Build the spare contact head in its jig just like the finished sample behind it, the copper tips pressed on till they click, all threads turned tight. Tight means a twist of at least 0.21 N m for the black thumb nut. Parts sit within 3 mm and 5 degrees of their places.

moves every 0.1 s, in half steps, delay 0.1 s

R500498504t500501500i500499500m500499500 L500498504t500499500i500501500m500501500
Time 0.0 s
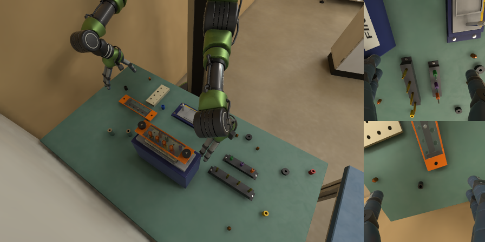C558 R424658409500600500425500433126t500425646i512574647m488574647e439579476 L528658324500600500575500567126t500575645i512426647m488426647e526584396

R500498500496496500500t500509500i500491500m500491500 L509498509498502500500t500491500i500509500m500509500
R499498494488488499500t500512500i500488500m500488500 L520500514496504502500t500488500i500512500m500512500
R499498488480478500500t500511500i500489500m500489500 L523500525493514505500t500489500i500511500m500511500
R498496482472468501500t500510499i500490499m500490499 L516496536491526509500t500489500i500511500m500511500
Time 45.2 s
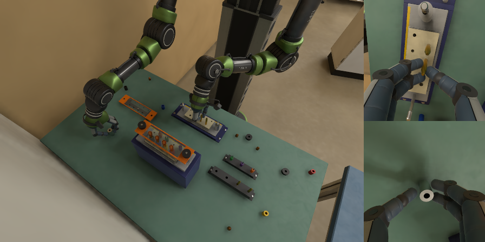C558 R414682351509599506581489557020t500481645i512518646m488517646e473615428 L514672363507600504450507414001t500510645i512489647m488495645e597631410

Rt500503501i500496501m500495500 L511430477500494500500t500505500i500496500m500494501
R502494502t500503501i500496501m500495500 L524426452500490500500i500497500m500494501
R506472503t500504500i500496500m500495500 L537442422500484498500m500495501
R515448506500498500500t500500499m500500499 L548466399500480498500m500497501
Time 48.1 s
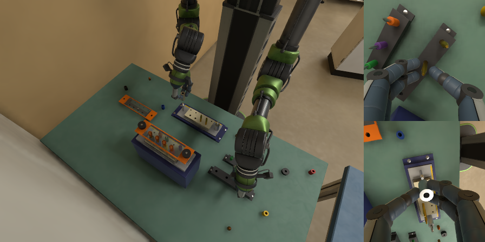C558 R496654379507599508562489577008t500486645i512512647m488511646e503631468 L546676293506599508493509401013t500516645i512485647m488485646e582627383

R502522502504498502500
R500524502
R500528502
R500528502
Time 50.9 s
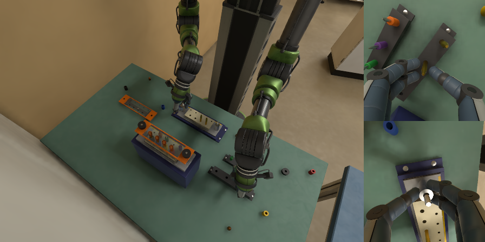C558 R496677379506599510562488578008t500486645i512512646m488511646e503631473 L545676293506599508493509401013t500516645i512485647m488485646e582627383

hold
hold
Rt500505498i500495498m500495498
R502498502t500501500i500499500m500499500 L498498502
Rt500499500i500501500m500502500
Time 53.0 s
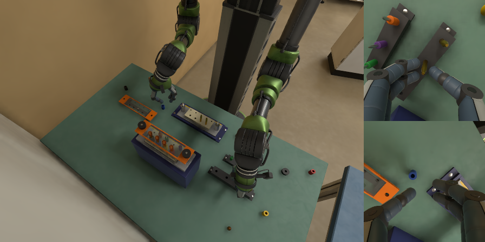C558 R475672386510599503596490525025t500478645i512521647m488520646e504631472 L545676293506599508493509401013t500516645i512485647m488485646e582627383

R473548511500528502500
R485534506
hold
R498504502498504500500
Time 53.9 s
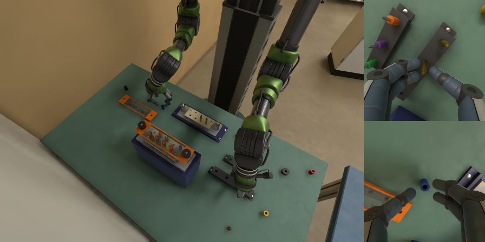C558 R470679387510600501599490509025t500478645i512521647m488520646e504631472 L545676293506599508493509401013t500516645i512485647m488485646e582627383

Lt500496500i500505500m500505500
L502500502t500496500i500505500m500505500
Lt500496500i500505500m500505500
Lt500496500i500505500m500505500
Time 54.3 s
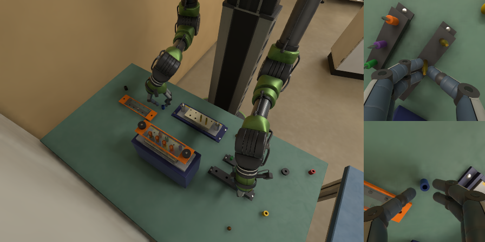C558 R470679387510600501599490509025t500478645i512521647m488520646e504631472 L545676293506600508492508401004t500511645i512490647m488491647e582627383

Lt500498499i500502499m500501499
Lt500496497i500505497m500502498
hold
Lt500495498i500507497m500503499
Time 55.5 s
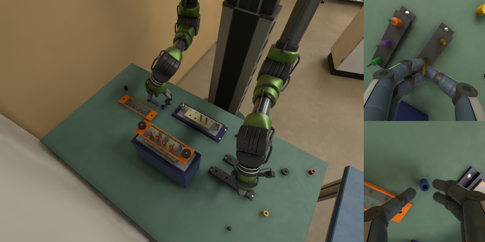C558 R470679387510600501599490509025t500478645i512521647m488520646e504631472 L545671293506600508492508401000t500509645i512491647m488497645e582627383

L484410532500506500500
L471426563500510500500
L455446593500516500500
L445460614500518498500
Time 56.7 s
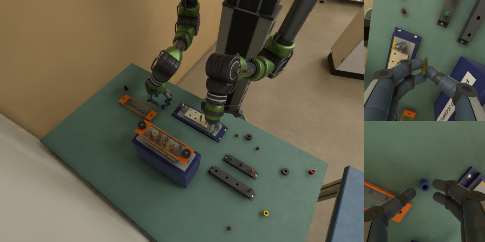C558 R470679387510600501599490509025t500478645i512521647m488520646e504631472 L522649340508600505465508406000t500509645i512491647m488497645e584630400

L437502628502522500500
L440526622502520500500
L450560599500518500500
L465588573500514502500
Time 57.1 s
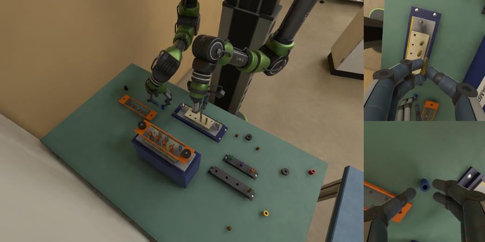C558 R470679387510600501599490509025t500478645i512521647m488520646e504631472 L512650360509599504455508411000t500509645i512491647m488497645e585631405

L481596542502510502500
L492586521
L499558508
hold
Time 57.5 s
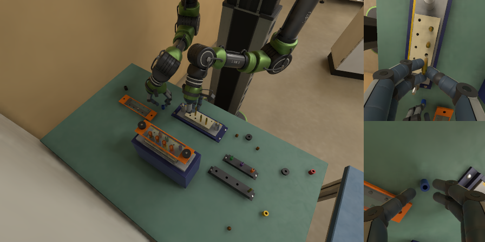C558 R470679387510600501599490509025t500478645i512521647m488520646e504631472 L508665367509599504450508414000t500509645i512491647m488497645e590631408

hold
hold
hold
hold
R502512502500498500500 L502500500498500498500
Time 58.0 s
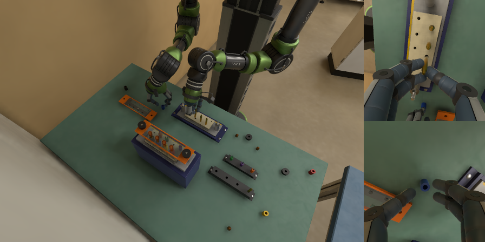C558 R470679387510600501599490509025t500478645i512521647m488520646e504631472 L508667368509600505449508414000t500509645i512491647m488497645e591631408

R502524502 L502502500496500496500
R502530502 L500504502
R502530500 L500506502
L500510502
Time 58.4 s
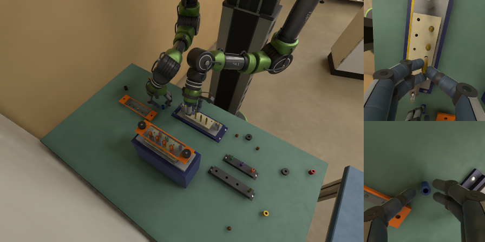C558 R470683387510599501599490510025t500478645i512521647m488520646e504631472 L508667367510599503450508414000t500509645i512491647m488497645e591631408

R502510502 L502510502
L502508502
hold
hold
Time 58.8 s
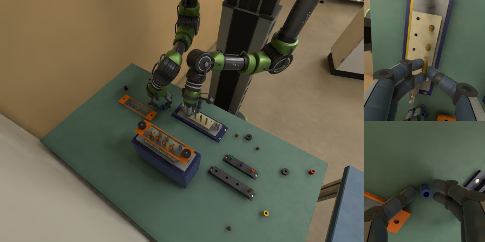C558 R470685388510600501599490510025t500478645i512521647m488520646e504631472 L508669367511599503450508414000t500509645i512491647m488497645e591631408

hold
L502506500
L502510500
L502514502
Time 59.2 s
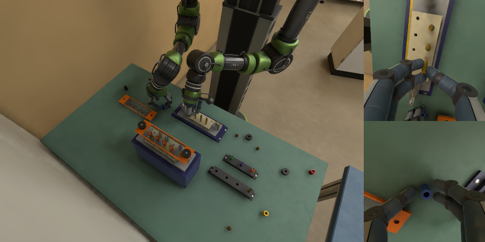C558 R470685388510600501599490510025t500478645i512521647m488520646e504631472 L508670367511599503450508414000t500509645i512491647m488497645e591631408

L502514502
L502512502
hold
hold
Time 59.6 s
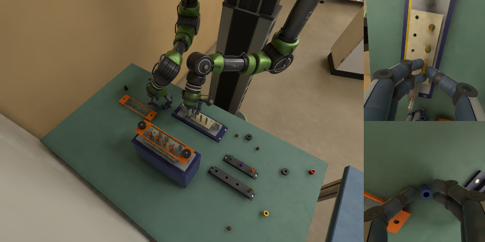C558 R470685388510600501599490510025t500478645i512521647m488520646e504631472 L508672368511599503450508414000t500509645i512491647m488497645e591631408

hold
hold
R500500500t500504500i500495500m500495500 Lt500498500i500504499
R500500498 L502496500t500501500i500501500
Rt500504500i500495500m500495500 Lt500501500i500499500m500498500
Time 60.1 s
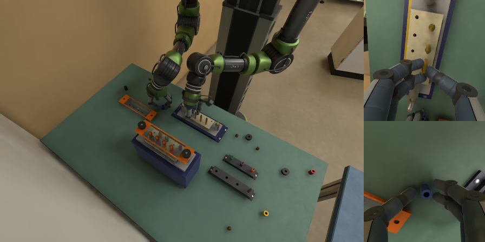C558 R470685388510600501599490510021t500480645i512519647m488518647e504631472 L508672368511599503450508414000t500509645i512491647m488497645e592631408

Rt500504500i500495500m500495500 L502492500t500503499i500497499m500497500
R502500500t500504500i500495500m500495500 L502472500t500504499i500496499m500495500
Rt500504500i500495500m500495500 L504448496500498500500t500505500i500495500m500492501
Rt500504500i500495500m500495500 L517434472500492500500m500492501
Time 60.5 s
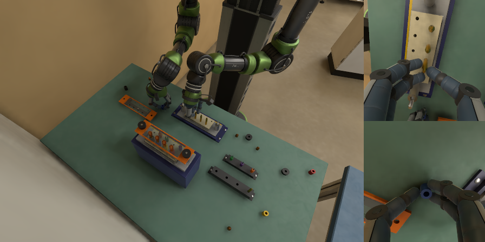C558 R470685387510599501599490510011t500485645i512513647m488513647e504631472 L508670367511599503450508414005t500513644i512488646m488494645e591631408

Rt500499500i500494500m500495500 L535434442500488500500t500502501i500498500m500493501
Rt500501499i500498499m500498499 L552452411500482500500t500501501m500496501
R502494500t500506498i500496498m500496498 L565472393500480500500
R504474498502498500500t500511496i500495497m500494497 L572492383500478500500m500499501
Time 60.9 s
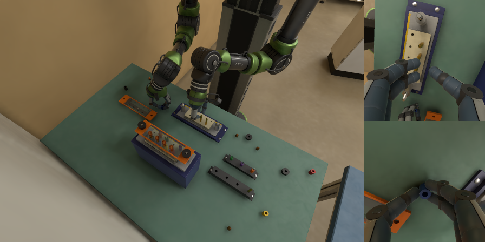C558 R470685387510599501599490510008t500485645i512510647m488510647e504631472 L514660357510599504456508411013t500516645i512485646m488486646e590631407

R513448495500492500500t500511496i500493497m500493497 L574502380500476500500
R532426486500478500500t500510496m500492497 L574508380500476500500m500499500
R555418474500466500500i500492497 L574510380498476500500
R573420464500456500500 L574510378498476500500
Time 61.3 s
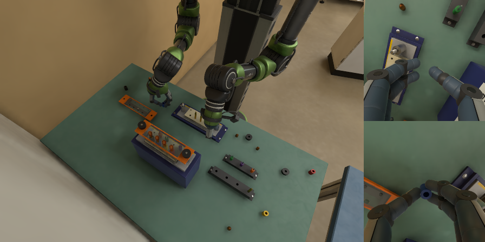C558 R473677386510600502598490517005t500487645i512510647m488510646e504631471 L525661337509599507469509406014t500516646i512485646m488485647e589631404

R583428459500452500500 L574510378498476500500
R587436458500452500500 L574510378498476500500
R588442456500452500500 L574510378498478500500
R589448458500450498500 L574512378498478500500
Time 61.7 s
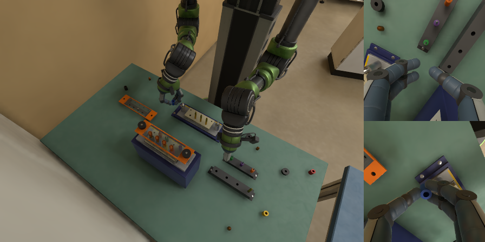C558 R486665379508600504590491542005t500487645i512510646m488510646e503631467 L537662317508599508482509402014t500516646i512485646m488485646e586630397

R587450458500450498500 L574512380498478500500
R587454458500452498500 L572520381498476500500
R585460457500454498500 L567526391498478500500
R572480466500460498500 L552538415498482500500
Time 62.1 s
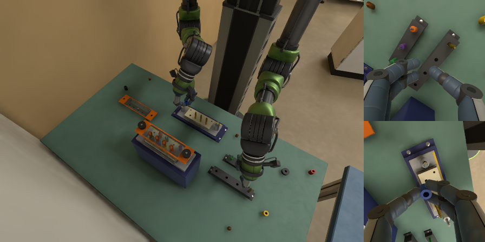C558 R501657371507600507575490565005t500487645i512510646m488510646e504631460 L549665296506599509495509401014t500516646i512485646m488485646e583628386

R557496474500468498500 L534546446498488500500
R534504486 L517550474
R517504496498490500500 L505544491
L502530500
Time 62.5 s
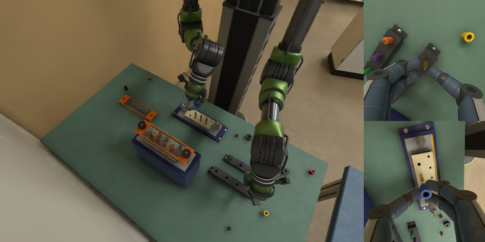C558 R510656366506599508562490577005t500487645i512510646m488510646e506630455 L555674286506599509501509400014t500516646i512485646m488485646e583626379

hold
hold
L500500502
hold
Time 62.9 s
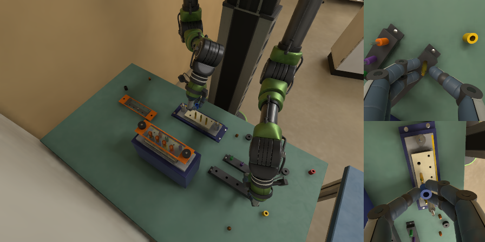C558 R510657366506600508562490578005t500487645i512510646m488510646e506630456 L555676286506599509501509400014t500516646i512485646m488485646e583626380

hold
R498514502500500498500 L498498502
R496528502498500496500 L496498504500500502500
R496542502
R498548502
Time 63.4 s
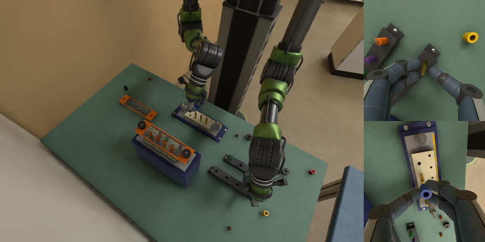C558 R510659366507599508562490578005t500487645i512510646m488510646e506630456 L555676286505599509501509400014t500516646i512485646m488485646e583626380

R500550502500500498500
R500550502 L500498502
R500550504
R500550504
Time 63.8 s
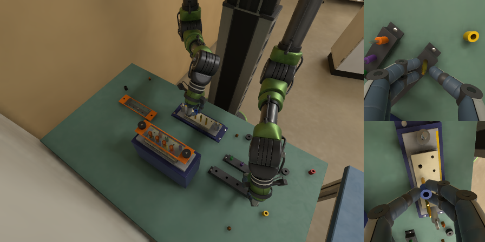C558 R509668366508599508562489578005t500487645i512510646m488510646e505631459 L554676287505600509501509400014t500516646i512485646m488485646e583626380

R500546502
R500542502
R500528502
hold
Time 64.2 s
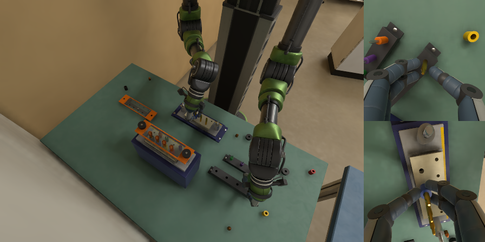C558 R509675366508599508562489578005t500487645i512510646m488510646e505631460 L554676287505600509501509400014t500516646i512485646m488485646e583626380

hold
hold
hold
L500500502t500495500i500505500m500505500
hold
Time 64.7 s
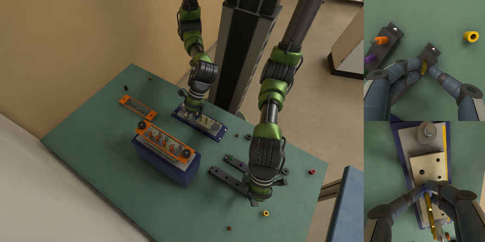C558 R509677366508599508562489578005t500488645i512510646m488510646e505631461 L554676287505600509501509400014t500516646i512485646m488485646e583626380

Lt500495500m500505500
Lt500495500i500505500m500505500
Lt500495500i500505500m500505500
Lt500499500i500501500m500505500
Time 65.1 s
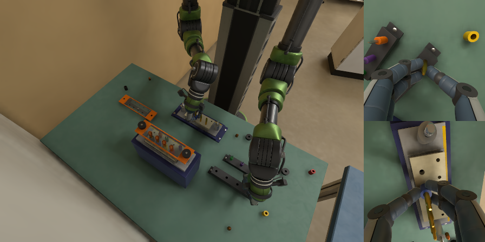C558 R509677366508599508562489578005t500488645i512510647m488510646e505631461 L554676286505600509501509400002t500510646i512490647m488491647e583626380

Lt500498499i500502499m500501500
Lt500495497i500505497m500502498
Lt500493497i500506497m500502498
Li500507498
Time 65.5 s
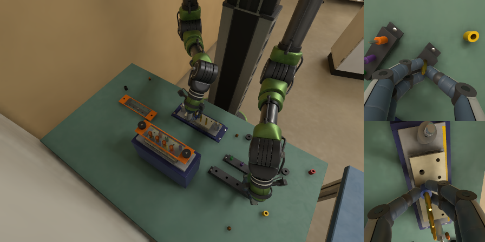C558 R509677366508599508562489578005t500488645i512510646m488510646e505631461 L554676286505600509501509400000t500508645i512490647m488495646e583626380

hold
Lm500501500
Rt500504498i500496498m500496498 L500486504i500507497
R500498502t500501500i500499500m500499500 L500462504
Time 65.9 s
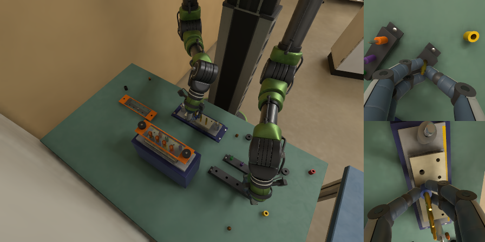C558 R509677366508599508562489578005t500487645i512510647m488510646e505631461 L554676287505599509501509400000t500507645i512490647m488496645e583626380

Rt500499500i500502500m500502500 L500434502
Rt500497500i500503500m500503500 L500412502
R500484504t500496500i500504500m500504500 L492406515500504498500
R500460504t500492500i500510500m500510500 L477418540500508498500
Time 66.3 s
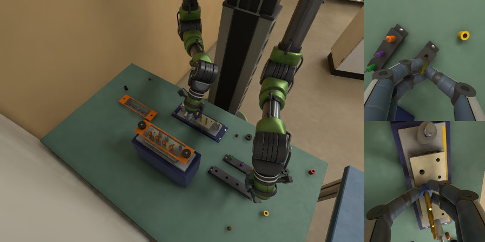C558 R509676366508599508562489578012t500484645i512513647m488513647e505631460 L554664287505600508501508400000t500507645i512490647m488496645e583625378

R495430506500502500500m500508500 L460436568500512498500
R489404509500504500500t500496500i500506500 L445452592500516500500
R467400520500508500500 L435464607500518500500
R439418539500514500500 L430474615500520500500
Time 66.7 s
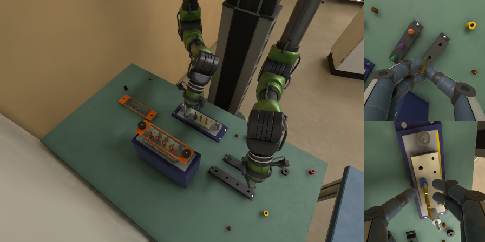C558 R508665367508599507563489577025t500478645i512521647m488520647e505631459 L548655297506600507494508400000t500507645i512490647m488496645e582627383

R411450556500518500500 L428480619502520500500
R394482566500522502500 L428482619502520500500
R385504569502522502500 L428482619502520500500
R383518569502522502500 L428482619502522500500
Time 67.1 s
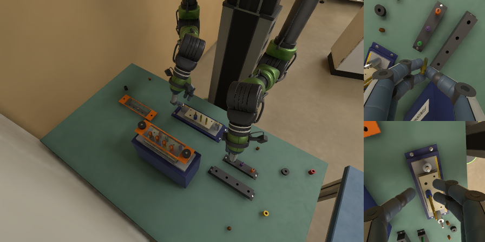C558 R494657375509599506570489570026t500478645i512521647m488521647e504631463 L536652316507600507483508402000t500507645i512490647m488496645e583629392

R383524569502522502500 L428482619502522500500
R385526569500522502500 L430482617502522500500
R385526571500524502500 L430482619502520500500
R385528569500524502500 L430484617502520500500
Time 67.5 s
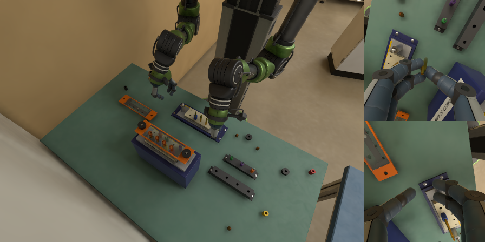C558 R472661388510599505580489559026t500478645i512521647m488521647e504631474 L523649338508599506469508405000t500507645i512490647m488496645e584630400

R385528569500524502500 L430484617500520500500
R385528569502522502500 L430488617500520500500
R383528569502522502500 L430502617502520500500
R383528569502522504500 L433522613502520500500
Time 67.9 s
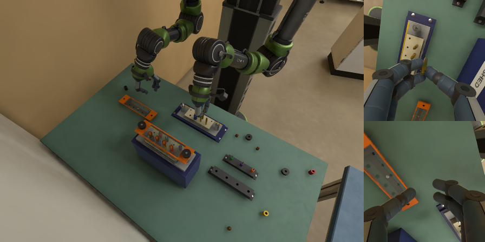C558 R455666398510599504586489549026t500478645i512521647m488521647e506631476 L512647355509599504460508409000t500507645i512490647m488496645e583630403

R383526569500522504500 L443552596502518500500t500496499i500508497
R385528569500522504500 L458582572502516502500
R388530568502522502500 L477596544
R390536566502522502500 L491592523
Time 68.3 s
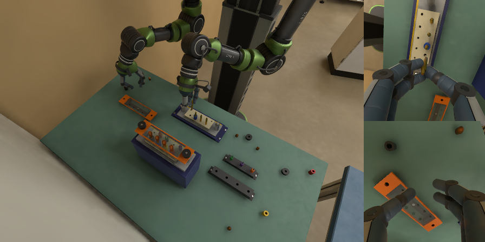C558 R436670409510599503592489538026t500478645i512521647m488521647e507631474 L503656370510599504451508413000t500508646i512490647m488496645e583631406

R403540557502520502500 L499568508
R426546544502516502500 L502540502
R452538529
R478524516500506502500
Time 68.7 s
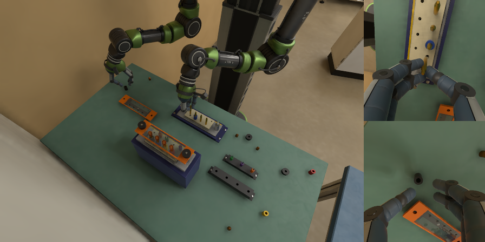C558 R420678419511599503596489527026t500478645i512521647m488521647e502631470 L502667372509599504450509414000t500508646i512491647m488496645e587631407

hold
R500502502
hold
hold
hold
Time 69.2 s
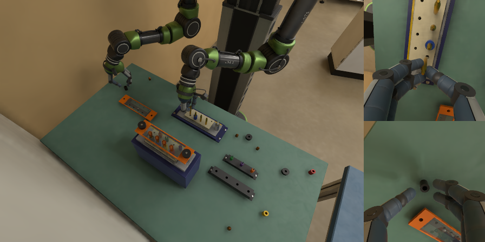C558 R419679419510599502596490526026t500478645i512521647m488521647e502631470 L502667372509599504450508414000t500508646i512491647m488496645e587631407

hold
R502498498
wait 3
R502500500 L502500498498500500500
R504504498502498502500
R504512498 L502502498
R504520500 L502504498
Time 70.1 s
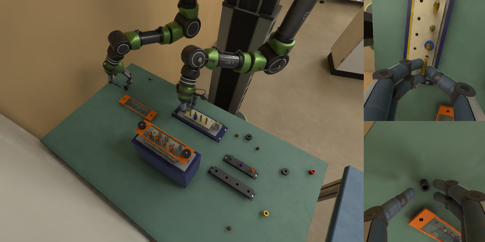C558 R419680419510599502596490526026t500478645i512521647m488521647e502631470 L502667372509599504450508414000t500508646i512491647m488496645e587631407

R502526500500500500500 L502506500
R502526500 L502510500
R502520500
hold
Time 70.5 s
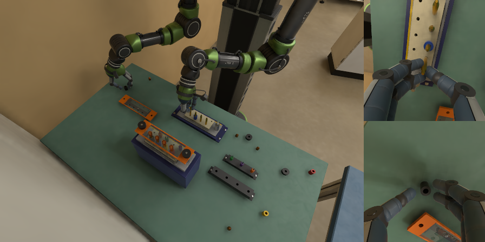C558 R419684419509600503596490527026t500478645i512521647m488521647e502631470 L502669371509599504450508414000t500508646i512491647m488496645e587631407

hold
hold
hold
L504504500
L504510500
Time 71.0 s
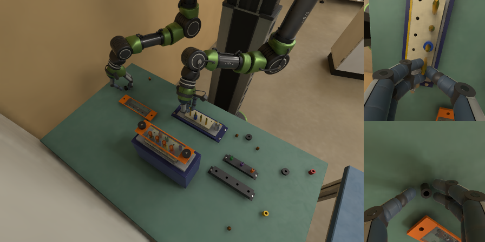C558 R419685419509600503596490527026t500478645i512521647m488521647e502631470 L502669371509600504450508414000t500508646i512491647m488496645e587631407

R502498502 L502516500
L502516502
L502512502
hold
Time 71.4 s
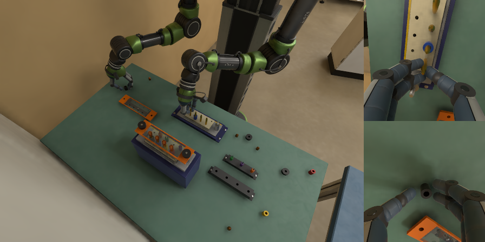C558 R419685419509600503596490527026t500478645i512521647m488521647e502631470 L502672371509599504450508414000t500508646i512491647m488496645e588631407

hold
hold
R502500500t500503501i500495500m500496500 L502498500t500497499i500506498
Rt500504501m500495500 L502496500t500499499i500502499
Rt500504500i500494500m500495500 Lt500501500i500499500m500499500
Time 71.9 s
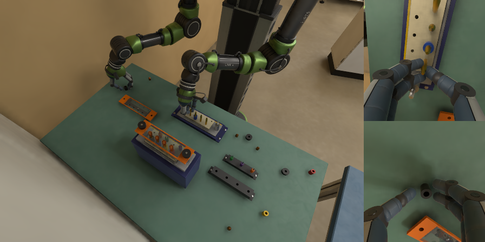C558 R419685419509600503596490527024t500479645i512520647m488520647e502631470 L502672371509599504450508414000t500508646i512490647m488496645e588631407

Rt500506500i500494500m500495500 L504494500t500502500i500498500m500497500
Rt500506500i500494500m500495500 L506474499t500503500i500497500m500496500
Rt500505500i500494500m500495500 L515452496500496500500t500504500i500496500m500495501
Rt500506500i500494500m500495500 L540440481500490502500t500512500i500489500m500487501
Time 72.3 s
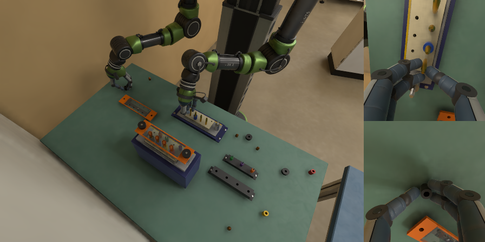C558 R419685419509600503596490527010t500486646i512512647m488513647e502631470 L503670371509600504450508414003t500511646i512488647m488493645e588631407

Rt500501500i500499500m500494500 L571442464500482502500i500492500m500487501
Rt500503499i500497499m500498499 L598460449500476500500
R504496500t500507497i500494497m500495498 L613480443502472500500
R506474499t500509496i500492497m500495497 L620498439502470500500i500499499
